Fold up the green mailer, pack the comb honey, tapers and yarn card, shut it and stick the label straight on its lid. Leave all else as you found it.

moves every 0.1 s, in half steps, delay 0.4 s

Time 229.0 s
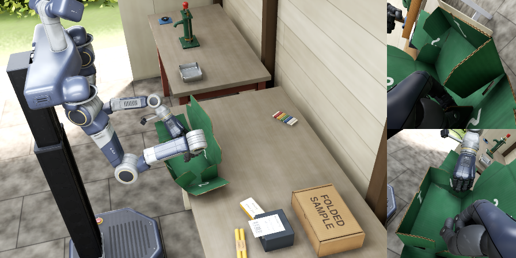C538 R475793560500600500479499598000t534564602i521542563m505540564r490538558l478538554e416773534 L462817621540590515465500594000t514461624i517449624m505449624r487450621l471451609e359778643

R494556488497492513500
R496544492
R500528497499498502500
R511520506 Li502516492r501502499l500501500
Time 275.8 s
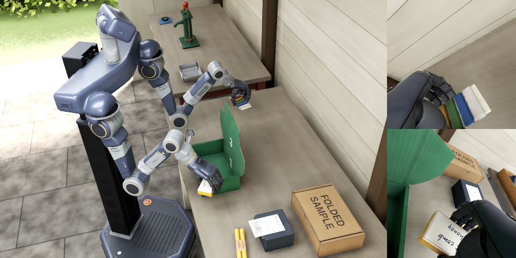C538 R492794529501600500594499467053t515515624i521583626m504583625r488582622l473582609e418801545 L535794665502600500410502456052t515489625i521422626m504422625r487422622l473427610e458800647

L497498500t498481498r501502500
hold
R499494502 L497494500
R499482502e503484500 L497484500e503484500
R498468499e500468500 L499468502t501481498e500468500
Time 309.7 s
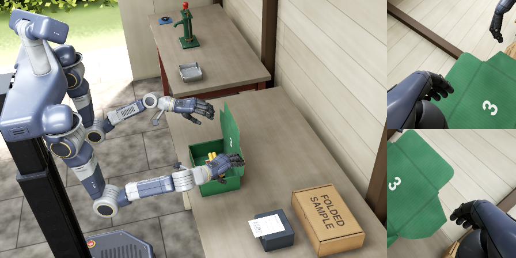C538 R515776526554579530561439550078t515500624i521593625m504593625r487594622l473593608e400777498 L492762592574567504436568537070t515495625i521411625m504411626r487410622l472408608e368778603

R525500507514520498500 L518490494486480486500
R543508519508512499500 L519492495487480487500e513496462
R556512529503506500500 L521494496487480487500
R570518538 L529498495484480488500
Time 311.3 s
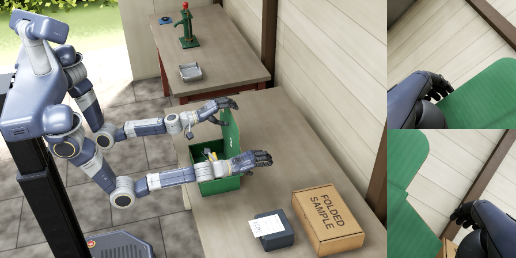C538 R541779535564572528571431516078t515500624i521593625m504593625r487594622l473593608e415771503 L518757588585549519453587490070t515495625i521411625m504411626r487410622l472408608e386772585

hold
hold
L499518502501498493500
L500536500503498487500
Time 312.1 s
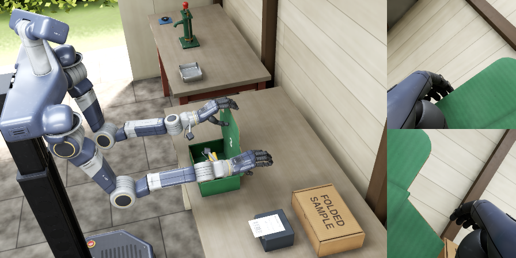C538 R541780536564572528571431516078t515500624i521593625m504593625r487594622l473593608e415771503 L518759588586547520454588489070t515495625i521411625m504411626r487410622l472408608e386773587

L485514496509502463500t500501500
L483518496506500467500l500504501
L471526495501500486500t501501500i500504501l500505502e502500514
L462532493497500507500l500505502e468514518
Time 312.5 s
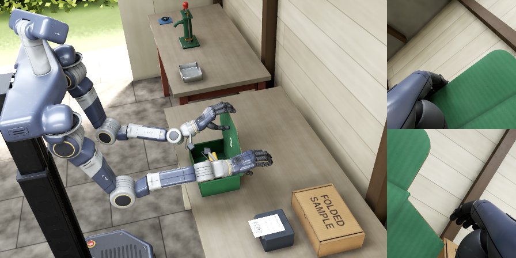C538 R541779536564572528571431516078t515500624i521593625m504593625r487594622l473593608e415771503 L517762588594527522474596494070t515495625i521410625m504411626r487410622l472406607e387774596

L459542493494500523500i500507501r500503500l501507503
L459552493492500532500i500510501l500507503
L466556488491500537500i500513502r500506500l500509503
L473544483492500535500i500512501r500506500l500508503
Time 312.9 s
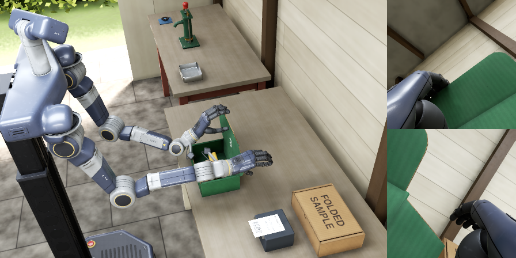C538 R541780536564572528571431516078t515500624i521593625m504593625r487594622l473593608e415771503 L511763586597506522494600498073t515496625i521405625m504411626r487407622l472404607e386774600

L474532484492500535500m500501499l500506502
L473528492492500532500r500501500l501506502
L478532492493502531500r501500500l500502500
L487536494494502526500l500496499
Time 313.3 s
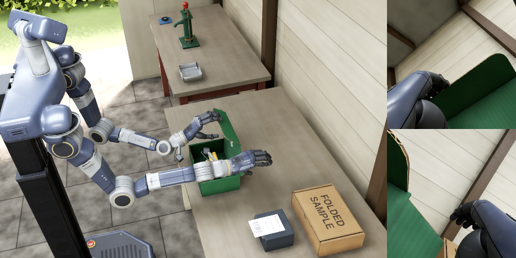C538 R541779536564572528571431516078t515500624i521593625m504593625r487594622l473593608e415771503 L504771584594525521476597494071t515496625i521410625m504410626r487409622l472408608e377777600

L497538498495500522500i501506500r500499500l500494498
L501530498496500517500
L484488495498500512500i501505500
L461446494t500504500i500500501m500499501r500495500l499494498
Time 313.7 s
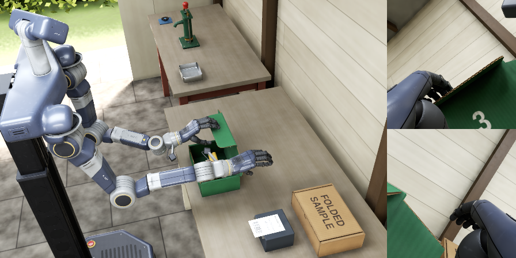C538 R541779536564572528571431516078t515500624i521593625m504593625r487594622l473593608e415771503 L498777582586547520455588489071t515496625i521411625m504410625r487412621l473415610e370778600

L450442496i500498501
R494496501 L449462500i500497500m500497500
L450472501i500498500
L453472508
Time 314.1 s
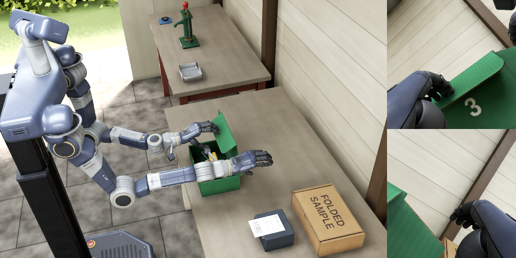C538 R542780536563572528571431516078t515500624i521593625m504593625r487594622l473593608e415771503 L497780581580556518445583487070t515496625i522413625m504410625r487411621l473411609e368779600

L468470543i499498500
L482466580i499498499
L487464600
L487466600500502500500
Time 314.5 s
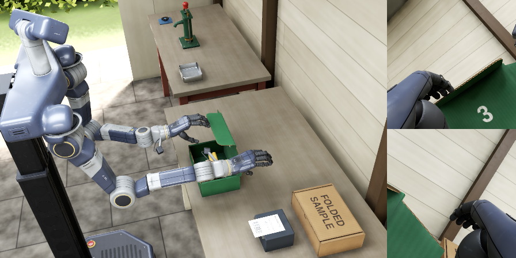C538 R541779536564572528571431516078t515500624i521593625m504593625r487594622l473593608e415771503 L486771581580557518444582487076t515500625i522410626m504407625r488406621l472405607e361779603

L488470588499502502500
L492472578498502503500
L497478572498502503500
L504488565496502505500
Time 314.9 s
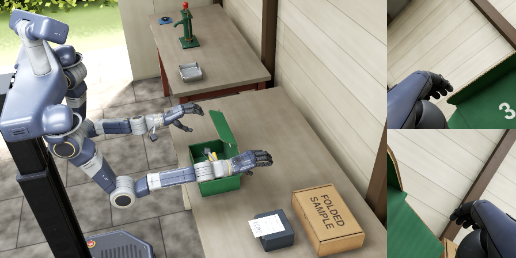C538 R541780536564572528571431516078t515500624i521593625m504593625r487594622l473593608e415771503 L481764595580557518444582487078t515500625i521407625m504407625r488406621l472405607e353778605

L511498560495504506500
L516502557494504508500
L530512562493506509500
L549524570491508511500
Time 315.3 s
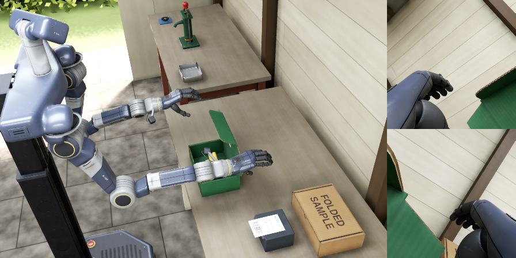C538 R541779536564572528571431516078t515500624i521593625m504593625r487594622l473593608e415771503 L479759613579559516442581487078t515500625i521407625m504407625r488406621l472405607e351778604

L565534562491510511500
L577540544491508511500
L586546520493506509500e591480501
L588550502
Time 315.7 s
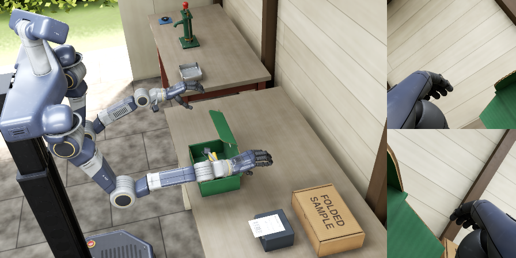C538 R541779536564572528571431516078t515500624i521593625m504593625r487594622l473593608e415771503 L485761628575565510436575484078t515500625i521407625m504407625r488406621l472405607e365779600

L590552490
L587552490
L560536492502500501500
L525516494
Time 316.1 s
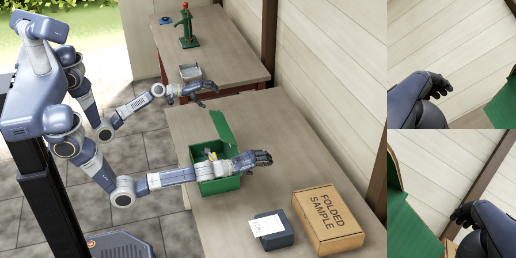C538 R541780536564572528571431516078t515500624i521593625m504593625r487594622l473593608e415771503 L500769637570571502430570483078t515500625i521407625m504407625r488406621l472405607e380776601

hold
L495498496
L495498496
R489496504 L496496486
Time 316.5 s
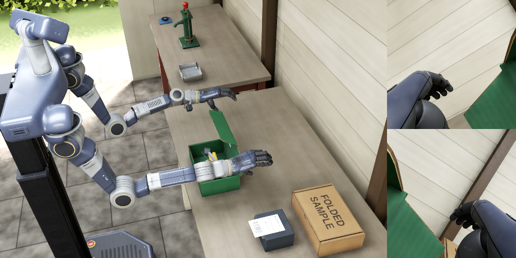C538 R542780536563572528571431516078t515500624i521593625m504593625r487594622l473593608e415771503 L519779636570572501429569484078t515500625i521407625m504407625r488406621l472405607e393771603

R477492512 L491492473
R466488511 L481490469
R461488504500502500500 L470490476
R462492500 L465492482
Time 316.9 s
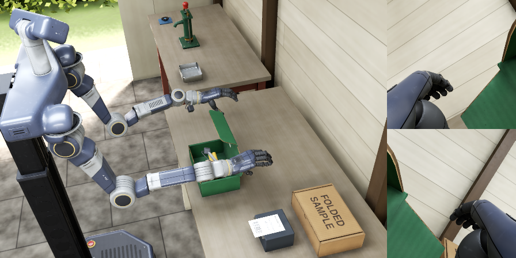C538 R541779536564572528571431516078t515500624i521593625m504593625r487594622l473593608e415771503 L518779635570572501429569484078t515500625i521407625m504407625r488406621l472405607e393771603

R463496501 L465494482
R465498505 L469498481
R463500511t504500501 L470500476t503499500
R463500517t506500501 L474498472t505499500
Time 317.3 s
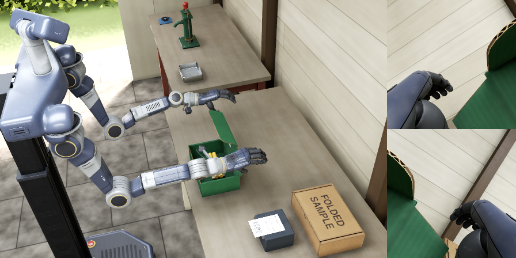C538 R535778537564572527571431516078t514500624i521593625m504593625r487594622l473593608e409774505 L515778630570572502429569484078t514500624i521407625m504407625r488406621l472405607e389773600

R465498521t510500501 L476498466t509499500
R466498527t513501501 L482498462t512499501
R468500531504498501500t517501501 L487500459t515498501
R479506529507492503500t515501501 L495504465492508501500t513499501
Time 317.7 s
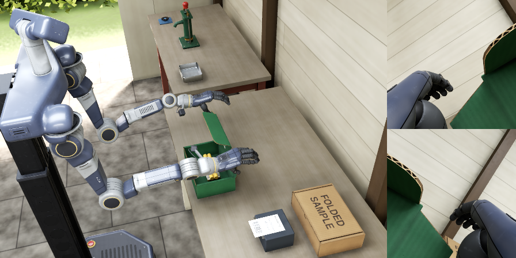C538 R528777538564572527571431516078t508500623i521593625m504593625r487594622l473593608e403776505 L508778627570572502429569484079t509500624i521407625m504407625r488406621l472405607e382776598

R492508529512480510500t511501501 L502508468485520503500t509499501
R497504526517474514500 L506506477481526505500t506499501
R497502520517472514500t503501500 L506502479478528505500
R495500516516472512500t502501500 L504498483479530504500t502500500
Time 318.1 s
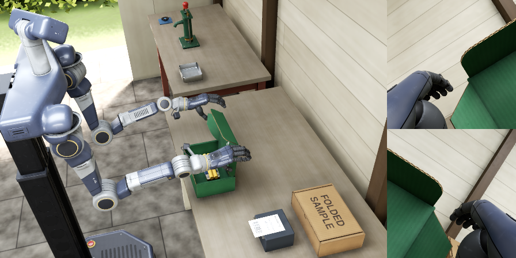C538 R521777541564572528571431516078t513500624i521593625m504593625r487594622l473593608e397777505 L504777620570572501429569485078t513500624i521407625m504407625r488406621l472405607e377777597

R496498515517472511500t500501500 L503498484479530504500t501499500
R497498513518472512500t500501500 L503498487479528504500t500499500
R497496513517470514500t500502500 L502498488481528505500t500499500
R497496510517470514500t500502500 L500496490481528505500
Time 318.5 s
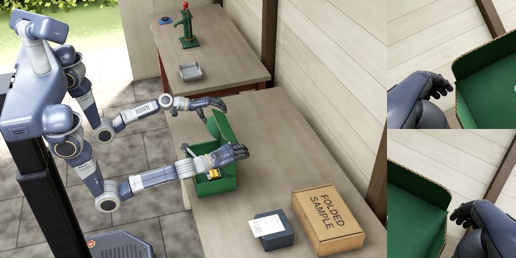C538 R519778548551573545573436522078t521500625i521593625m504593625r487594622l473594608e401776503 L505778614566573480425565489078t519500625i521407625m504407625r488406621l472405607e380776600

R497498510517472514500t500503500i500497500m500498500l499499501 L500496490478528505500t501497500i500503500m500502500r500502500l500502501
R494498511517472514500t499506500i500496500r500497499 L500498490478528505500t500493501i500504501r500503500
R494498508516474512500t500513501i500493501m500496500 L499500489481528505500t500484501i500509501m500504500
R493498505511482509500t501518500i500491501m500495500r500493500l500495501 L496498492486520504500t501478500i500511501m500506500
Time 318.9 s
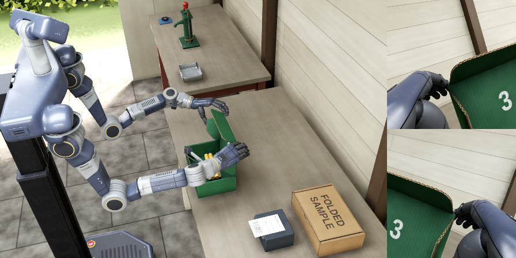C538 R518778551532571563573439531078t517500624i521593625m504593625r487594622l473594608e409774501 L505778610556570456421561497079t517500624i521407625m504407625r488406621l472405607e388774603

R495498503505492504500t501513500i500494500m500497500 Lt501483500i500509500m500504500r500506500l500505501
Rt501507500i500495500m500496500r500493500l500494501 Lt502490499i500506500m500505500r500509500l500508501
Ri500496500m500495500r500492500l500493500 Lt501495499i500506499m500506500r500512500l500511501
Rt501501500i500497500l500494500 Lt501498499r500509500l500509500
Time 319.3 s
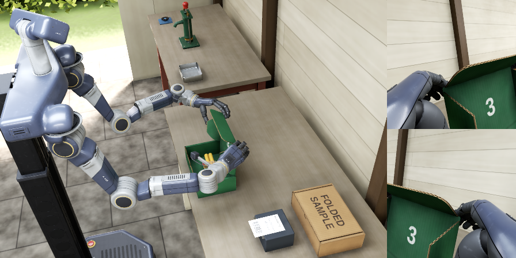C538 R517778554510564576572442539072t514503624i521590625m504591625r487591621l472592608e418770500 L505778608541563435419558505071t514496625i521411626m504409625r488409621l472407608e397769608

Rr500495500l500496500 L498500499m500504500r500507500l500507500
R484502495501500498500t501501500i500499500r500499500l500500501 L481502495500498497500t501500500i500501500m500501500r500502500l500502500
R463506486501498496500t501500500i500501500r500503500l500503500 L456506491501498496500t501501500r500498500l500498500
R451508481502498491500t501498500i500503500m500501500r500506500l500504500 L445508489502498491500t501506500i500495500m500497500r500492500l500492500
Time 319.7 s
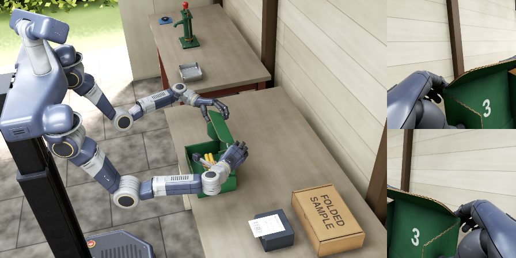C538 R516778554506563578571442540056t514512625i521583626m504584625r487581622l472583609e420769500 L505778607538562432419558507050t514484625i521420625m504417625r488420621l473418609e398769609

R450506486503500490500t502500500i501500500m500499500r500502500l500502499 L449508490502498488500t501503500i501498500m500499500r500496500l500495500
R456512491503500490500t502504500i500497500 L456512491502500488500t502502500r500498500
R462520490504500488500t502510499i500494499m500498500r500496500l500497500 L461520492502500488500t502498500i501500500m500502500r500502500l500501500
R466528491503500487500t502516498i500491499m500496500r500495500l500495500 L465528492502500488500t502494500i500503500m500501500r500505500l500505500
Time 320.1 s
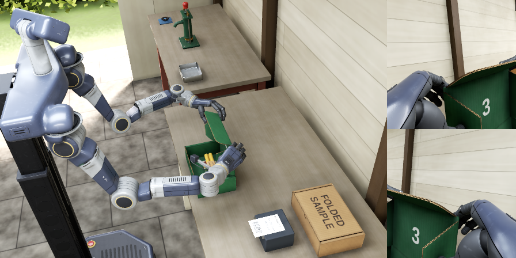C538 R512779552507562578570441541056t513512625i521582626m504583625r487581622l472583610e414772499 L499779606540562432420559506050t514485624i520420625m504419625r488422622l473420609e391773606

R469532493502500488500t502518497i500490499m500496499 L469534493503500487500t502486499i499507500m500503500
R473534496503498490500 L474534494503500487500t502476496i499513499m500505499
R475536496503498490500t502511498i500489499m500494499r500494500l500495500 L478534495502500488500t503471493i499516498m500507499
R481536498503500490500t501504500i500492499m500496500r500494500l500494500 L483534496502502491500t502483496i500511499m500504499
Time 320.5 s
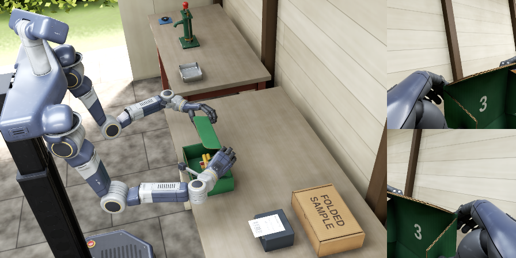C538 R504781550512560579565435539053t514514624i521582625m504582625r488581622l472584609e407775500 L491781605546559434425565507055t514488624i521417625m504418625r488419622l473416609e384775604

R484534497503500490500t501499501i500494500m500497501r500494500l500494500 L485534496502502491500t501494499i500510499m500506500r500507500l500507500
R488522498t500497501m500498501r500496500l500495500 L490524497501500493500t500504502i500507499r500509500l500509500
R496510499500500497500t500496501r500496500 Lt499506503i500504500r500508500l500508500
R499502502m500498500r500497500l500497500 Lt499506502m500502500r500505500l500505500
